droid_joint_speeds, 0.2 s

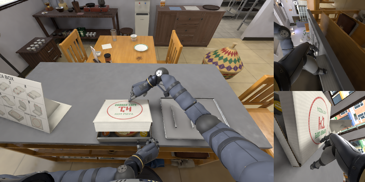R joints 45 11 -43 71 80 -81 -91, 538 22 74, 18 26 -95, -52 84 13, 66, tips 15 -12 123, 14 94 125, 6 44 74, -10 40 66, -21 39 59. L joints 6 26 -81 126 -36 -59 -10, 291 -46 34, 78 7 -62, -9 100 0, 52, tips 16 -1 124, 15 -92 125, 6 -43 74, -10 -40 66, -21 -39 59. Torso joints 794. Base. Camera 127 3 640, 64 2 -77, 4 -100 0

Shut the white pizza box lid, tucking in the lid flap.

[0.22, -0.23, 0.00, -0.69, 0.23, -0.33, 0.00, 0.30, 0.000, 0.000, 0.000, 0.005, -0.001, 0.005, 0.000, 0.000, 0.000, 0.000, 0.000, 0.000, 0.000, 0.000, 0.000, 0.00, 0.00, 0.00, 0.00, 0.00, 0.00, 0.00, 0.47, 0.000, 0.000, 0.000, 0.000, 0.000, 0.000, 0.000, 0.000, 0.000, 0.000, 0.000, 0.000, 0.000, 0.000, 0.000, 0.000, 0.000, 0.000, 0.00]
